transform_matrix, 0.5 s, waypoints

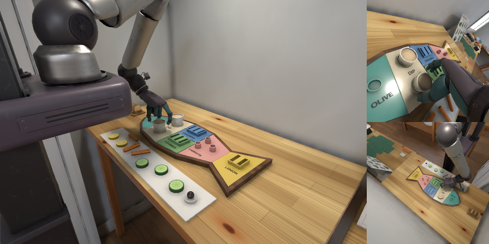R 377 182 74, 1 -1 -100, 50 -87 1, 77, tips 15 1 125, 24 93 126, 7 93 126, -10 42 59, -22 41 53. Base. Camera -48 -497 413, 58 70 -40, 76 -65 -2
matrix: 0.865 0.501 0.012 0.377 0.501 -0.865 -0.005 0.182 0.007 0.010 -1.000 0.074; gripper: 0.077; thumb: 0.015 0.001 0.125; index: 0.024 0.093 0.126; middle: 0.007 0.093 0.126; ring: -0.010 0.042 0.059; little: -0.022 0.041 0.053
base: 0.000 0.000 0.000

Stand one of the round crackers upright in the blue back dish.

matrix: 0.866 0.500 0.012 0.377 0.500 -0.866 -0.005 0.183 0.007 0.011 -1.000 0.115; gripper: 0.080; thumb: 0.015 -0.001 0.124; index: 0.024 0.095 0.126; middle: 0.007 0.095 0.125; ring: -0.010 0.041 0.064; little: -0.022 0.040 0.057
